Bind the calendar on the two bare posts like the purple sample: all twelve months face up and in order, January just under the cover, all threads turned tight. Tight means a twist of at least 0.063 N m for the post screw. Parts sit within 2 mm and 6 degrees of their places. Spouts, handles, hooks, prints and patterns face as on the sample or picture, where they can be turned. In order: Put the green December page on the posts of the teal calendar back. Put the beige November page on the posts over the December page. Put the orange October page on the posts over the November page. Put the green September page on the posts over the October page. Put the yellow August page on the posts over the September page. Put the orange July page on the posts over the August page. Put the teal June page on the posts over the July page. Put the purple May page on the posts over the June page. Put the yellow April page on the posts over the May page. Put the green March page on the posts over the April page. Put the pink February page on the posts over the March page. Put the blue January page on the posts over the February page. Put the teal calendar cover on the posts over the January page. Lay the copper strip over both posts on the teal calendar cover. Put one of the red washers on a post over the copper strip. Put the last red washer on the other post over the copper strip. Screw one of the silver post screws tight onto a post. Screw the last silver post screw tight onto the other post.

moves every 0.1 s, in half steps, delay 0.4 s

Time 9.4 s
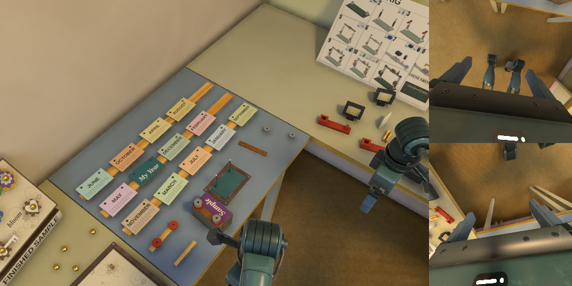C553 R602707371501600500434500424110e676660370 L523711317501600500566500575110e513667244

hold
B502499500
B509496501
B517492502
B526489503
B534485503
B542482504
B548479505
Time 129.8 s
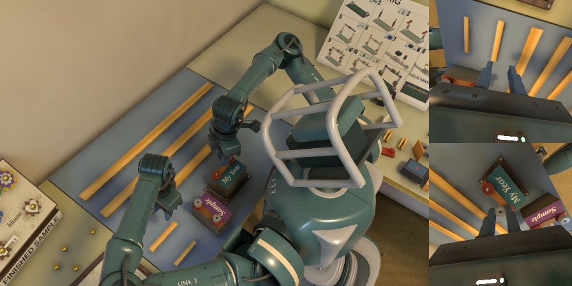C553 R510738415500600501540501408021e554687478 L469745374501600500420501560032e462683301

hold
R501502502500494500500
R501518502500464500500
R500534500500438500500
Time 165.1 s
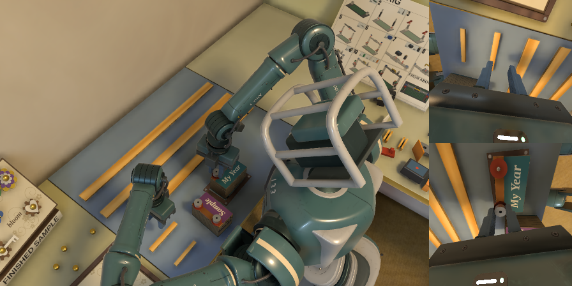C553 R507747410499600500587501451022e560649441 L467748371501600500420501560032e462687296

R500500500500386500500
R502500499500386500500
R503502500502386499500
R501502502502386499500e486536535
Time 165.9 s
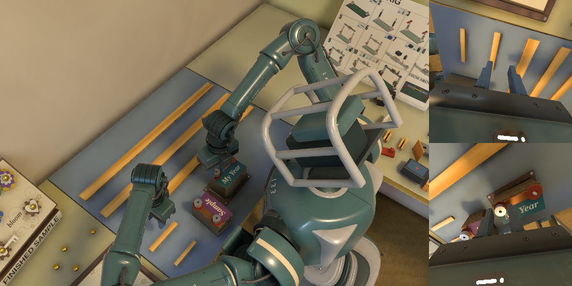C553 R507747411500600499574501568029e556660458 L467748371501600500420501560032e462687296

R498500501500386500500e490532520
R500500500500386500500
R500500500502386499500
R500500500502386499500
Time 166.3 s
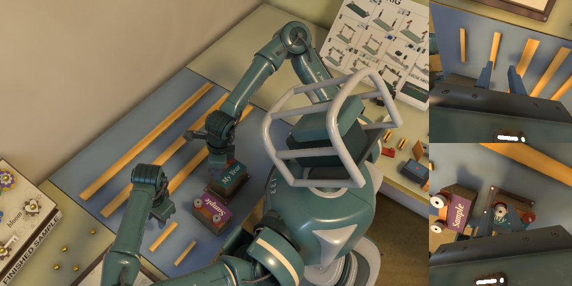C553 R507747411500600500496500600029e553668465 L467748371501600500420501560032e462687296

R500500500502386499500
R500500500502386499500e493528510
R500500500500386500500
R498500501500384500500
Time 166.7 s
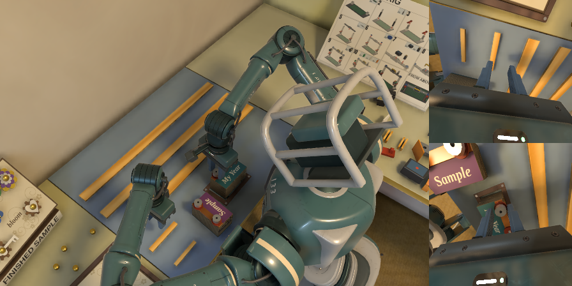C553 R507747411500600500422500563029e551676469 L467748371501600500420501560032e462687296

R500500500502386499500e490528507
R499500498502388499500
R499500498502384499500e494522505
R500502500502384499500
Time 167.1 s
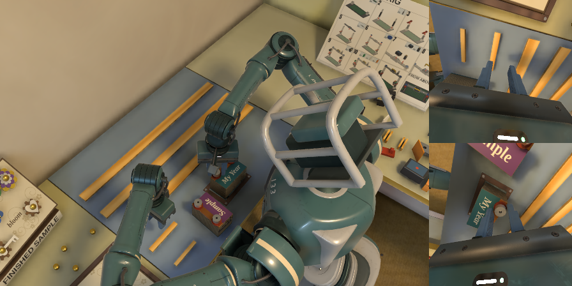C553 R507746411500600501401500483029e549683472 L467749371501600500420501560032e462688296

R500500500500392500500
R500500500500434500500
R500500500500476500500
hold
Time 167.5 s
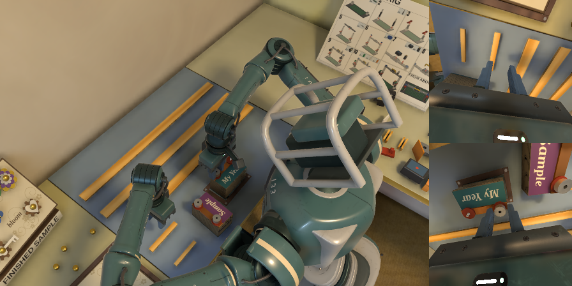C553 R507747411500600501448501414029e548689473 L467748371501600500420501560032e462688296

hold
R500500500500506500488
R500500500500518500500
R500500500500554500500
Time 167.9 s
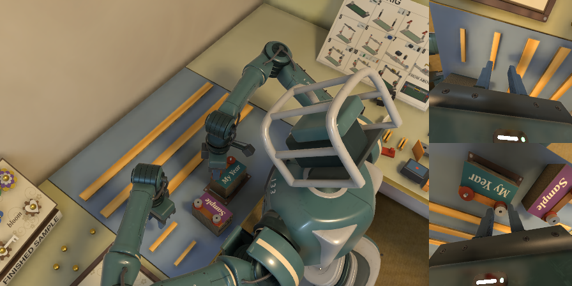C553 R507747411499600500497500400029e547692474 L467748371501600500420501560032e462688296

R500500500500590500500e505474494
R500500500500608500500
R500500500500614500492
R500500500498614501500e508472494
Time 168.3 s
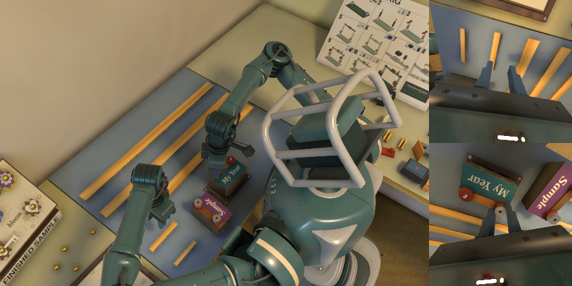C553 R507747411499600500491500400021e547692474 L467748371501600500420501560032e462688296

R500500500498614501504
R501500502498612501500
R501500502500614500500e508470491
R503500500500612500500
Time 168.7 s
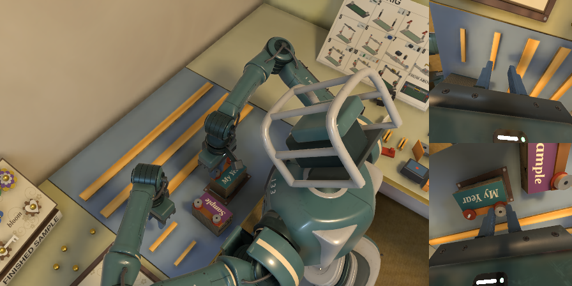C553 R507747411500600501427501432022e548687473 L467748371501600500420501560032e462688296

R502500499498614501500
R500500500498614501500e512468486
R500500500500614500500
R500500497500614500500
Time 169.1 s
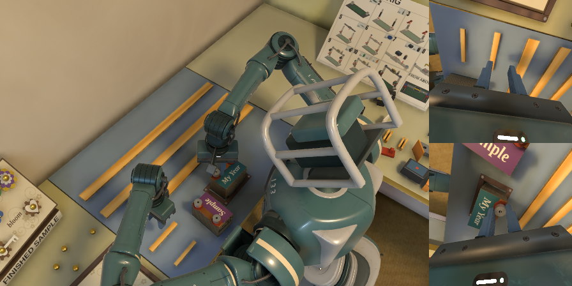C553 R507747411501600501400501509021e550681471 L467748371501600500420501560032e462687296

R500500500498612501500e512464479
R500500500498612501500
R502500499500614500500
R500500500500614500500
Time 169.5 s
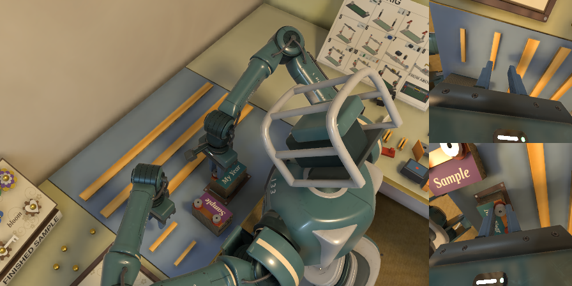C553 R507747411501600500440501580021e552674468 L467749371501600500420501560032e462688296

R500500500500612500500
R499500498500614500500e513458460
R499500498501614502500
R498500501501614502500
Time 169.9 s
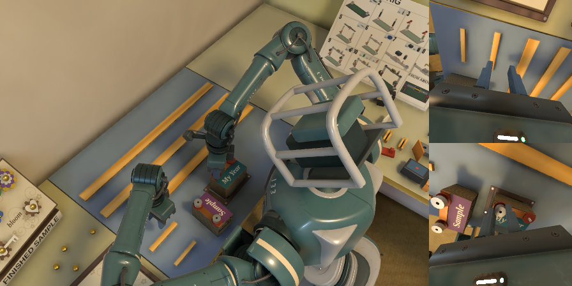C553 R507747411501600499519501598021e554666463 L467748371501600500420501560032e462688296

R500500500498604501500
R500500500498568501500
R500500500500526500500
R498500501500506500500
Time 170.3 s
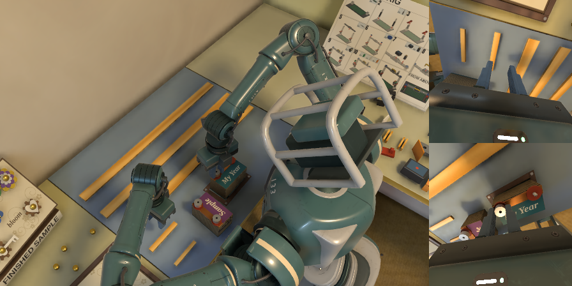C553 R507747411500600500585500552022e557658455 L467748371501600500420501560032e462688296

hold
R500500500500504500500
R500500500500528500500
R500500500500550500500
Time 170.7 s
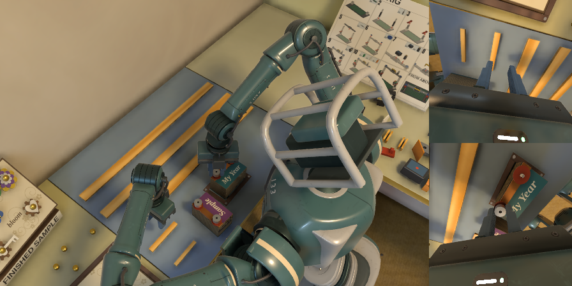C553 R507747410499600500600501505022e558654450 L467748371501600500420501560032e462688296

R500500500500540500500
R500500500500516500504
hold
hold
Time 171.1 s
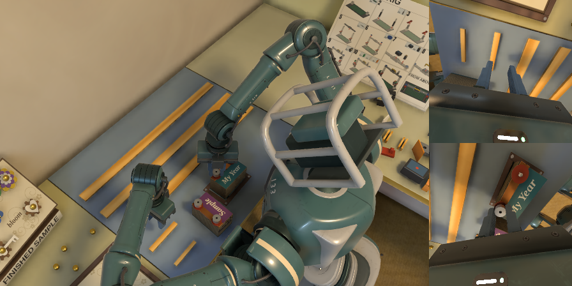C553 R507747411500600499600500496021e559653449 L467748371501600500420501560032e462688296

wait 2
R500500500500540500500
R498500501500572503500
R498500501501556502500
R500500500500522500500
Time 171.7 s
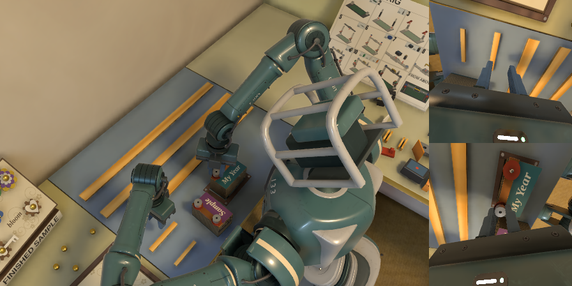C553 R507747410500600500598500479021e559651446 L467748371501600500420501560032e462688296

hold
R500500500498502501504
hold
hold
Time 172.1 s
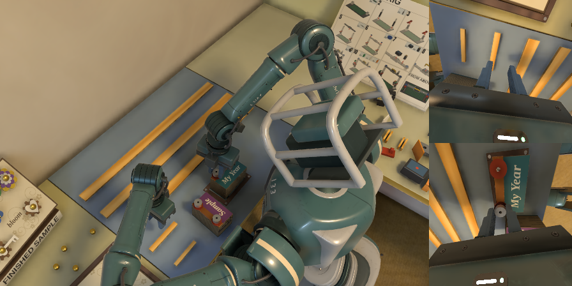C553 R507747410499600500586501448022e560649441 L467748371501600500420501560032e462688296

R500500500500500500513
hold
hold
hold
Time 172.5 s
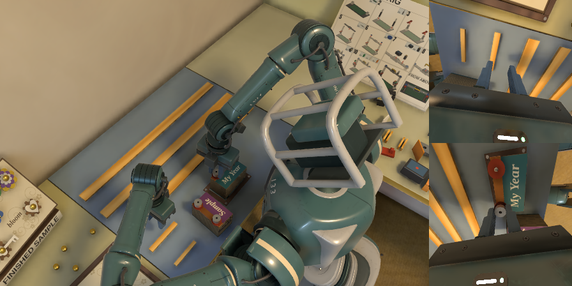C553 R507747410499600500585501447022e560649441 L467748371501600500420501560032e462688296

R500496500
R504480505500492500500
R510466513500480500500
R529472538502458499500
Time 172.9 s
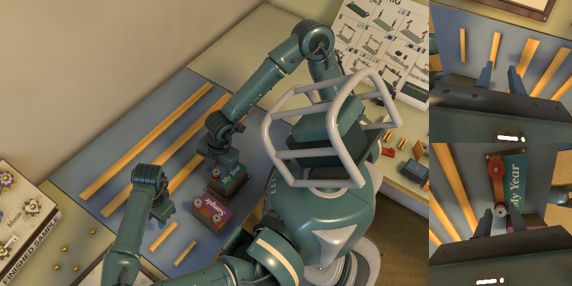C553 R507747410499600500585500447035e560649441 L467748371501600500420501560032e462688296

R550486563502434499500
R562502576500422500500
R565512579500420500500
R563518577502420499500
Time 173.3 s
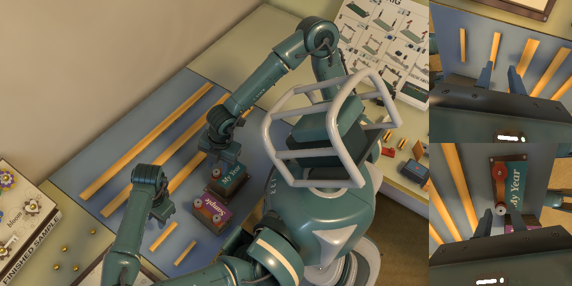C553 R509742413499600500590501456035e563648443 L467748371501600500420501560032e462688296

R563522577500420497500e570556590
R563522577502420499500e577572589
R563520577502420499500e586580578
R563520577502420499500e592592569
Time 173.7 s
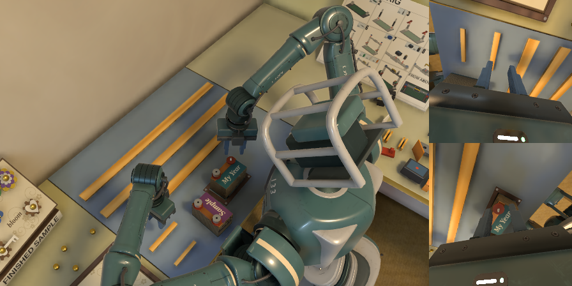C553 R522743429499600499599501512035e577652462 L467748371501600500420501560032e462688296

R562520579502420499500e596604558
R563522580502420499500e600604540
R563522577502420499500e599592518
R562524576502420499500e595594506
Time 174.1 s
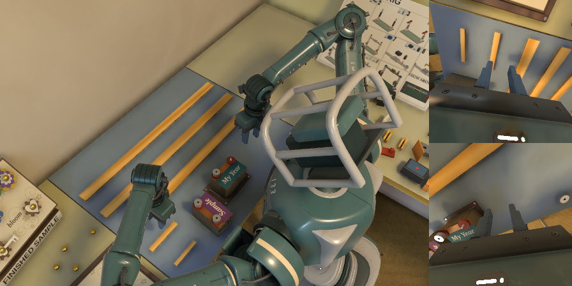C553 R536748446500600499575501566035e594667481 L467749371501600500420501560032e462688296

R557526572503426498500e582584496
R545526556503440498500
R528522537502458499500
R513514518502478499500
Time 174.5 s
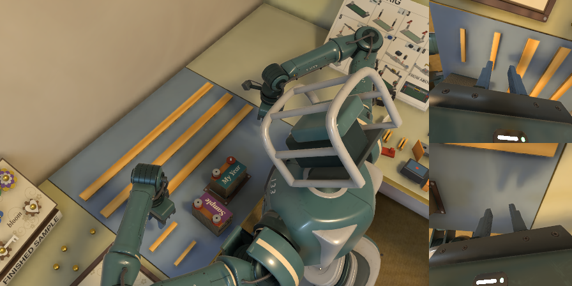C553 R549752462500600498525502597035e616689490 L467748371501600500420501560032e462688296

hold
hold
R498500501500500500500
hold
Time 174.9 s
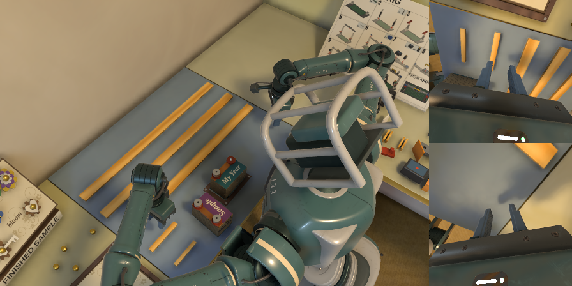C553 R558758473500600499486501599035e630703488 L467748371501600500420501560032e462688296

R500500500
B499500500
B490500500
B476500500
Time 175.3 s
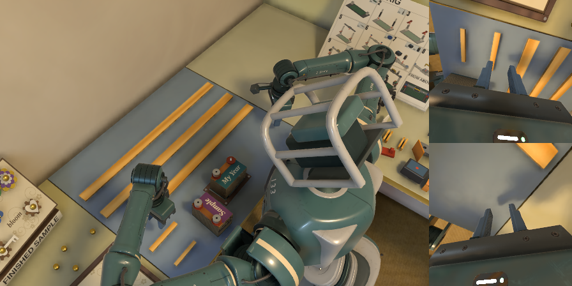C553 R558758473500600500484500599035e631704488 L467748371501600500420501560032e462688296

B463500500
B458500500
B465500500
B480500499
hold
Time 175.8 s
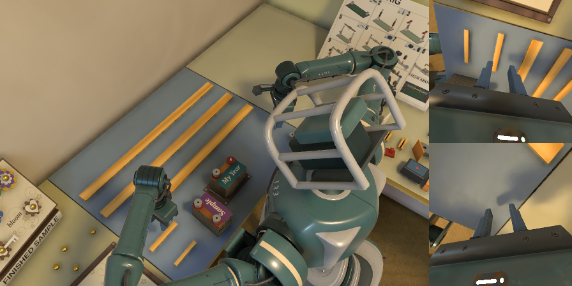C553 R561758470501600500484501599035e634704486 L470749368501600500420501560032e465688294

hold
hold
hold
hold
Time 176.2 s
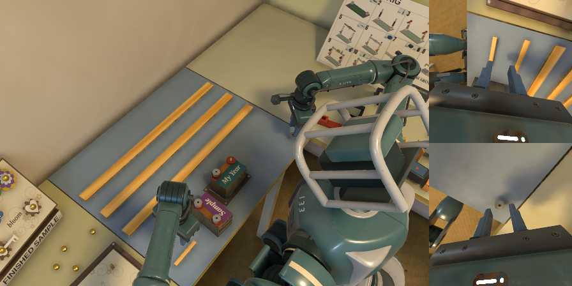C553 R573758461500600500484500599035e646704477 L482748359500600500420500561032e477688285

R500502500
R499512498
R499522496
R499528496
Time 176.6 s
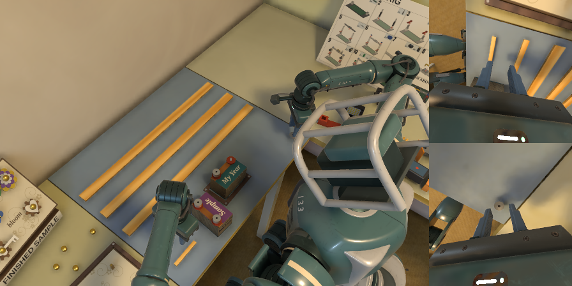C553 R573758462500600500484500599035e646704477 L481748360501600500420501561032e476688285

R499528498
R499518498
hold
hold
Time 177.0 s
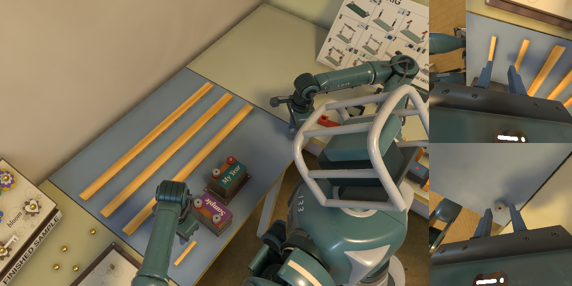C553 R573761461501600500484500599035e645704477 L481748360501600500420501561032e476688285

hold
R501500502500500500482
hold
R500500500
hold
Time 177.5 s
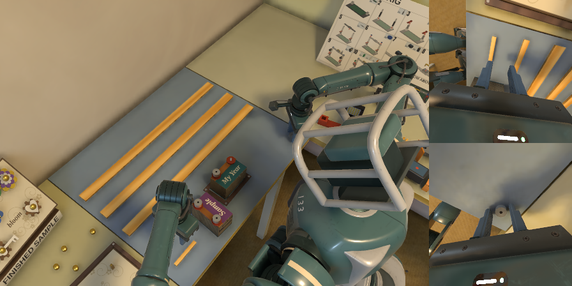C553 R572764461501600500484500599035e645705478 L482748360501600500420501561032e476688285

hold
R500500500500500500493
R500500500500500500504
hold
hold
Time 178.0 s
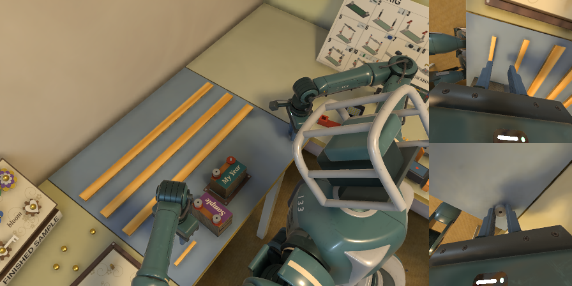C553 R572764461501600500485500599022e645705477 L482748360501600500420501561032e476688285

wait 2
R496480498500484500500
R488460494500464500500
R471454482502438499500
R457458470500418497500
R448466464499410498500
R444470462500408500500
R444474462500408500500
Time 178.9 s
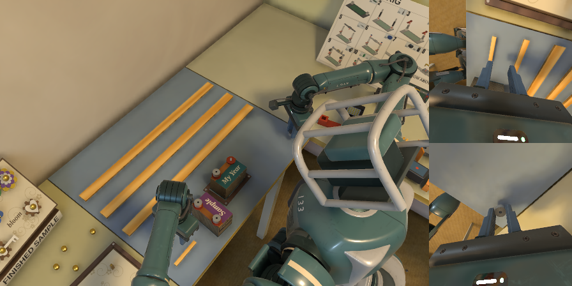C553 R571759460500600500467500594022e644703478 L482748360501600500420501561032e476688285

R443476461499410498500
R443478461500410500500
R443478461498410501500e428472494
R444478462500410500500e431474492
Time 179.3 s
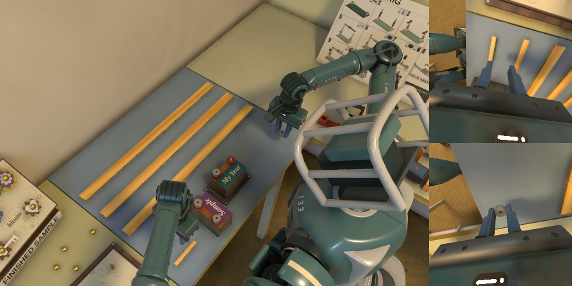C553 R559751452501600501415500553022e630694481 L482748360500600500420501561032e476688285

R442478463500408500500e430482490
R443480461500408500500e429490489
R441478459500408500500e429490486
R443478461500408500500e431492482
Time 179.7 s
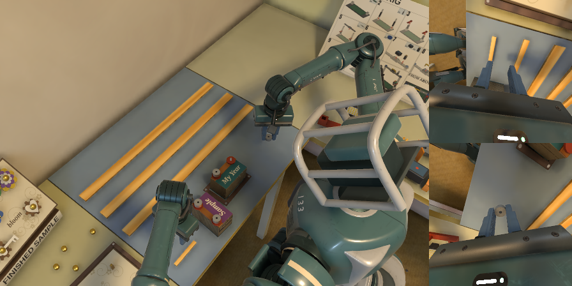C553 R547746444500600501401500488022e613688481 L482748360500600500420501561032e476688285

R443480461500408500500e432496479
R440482460500408500500e430502477
R443486461500412500500e434504475
R450494467500422500500
